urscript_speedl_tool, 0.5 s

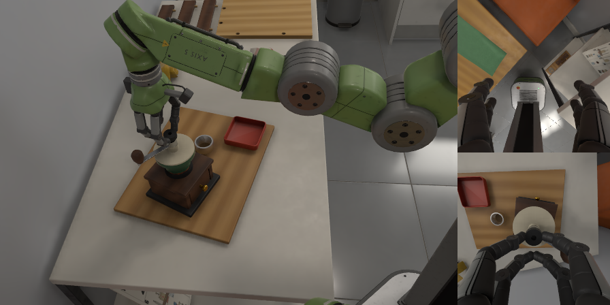R -188 626 609, 0 100 1, -34 1 -94, 21, tips 19 -18 146, 18 19 146, -18 4 145, -18 -6 145. L 75 686 120, 0 100 0, -60 0 80, 126, tips 18 74 147, 18 -74 147, -18 -74 147, -18 74 147. Base. Camera 832, -5 76 65, 100 7 0

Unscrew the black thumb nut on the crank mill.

speedl(in_tool([0.020, 0.033, -0.002, 0.00, -0.01, -2.24]), a=5) # right
rq_move(242) # right
set_thumb([0.000, 0.000, 0.000]) # right
set_index([0.000, 0.000, 0.000]) # right
set_middle([0.000, 0.002, 0.002]) # right
set_ring([0.000, 0.000, 0.000]) # right
speedl(in_tool([0.000, 0.000, 0.000, 0.00, 0.00, 0.00]), a=5) # left
rq_move(0) # left
set_thumb([0.000, 0.000, 0.000]) # left
set_index([0.000, 0.000, 0.000]) # left
set_middle([0.000, 0.000, 0.000]) # left
set_ring([0.000, 0.000, 0.000]) # left
set_base([0.000, 0.000, 0.000])
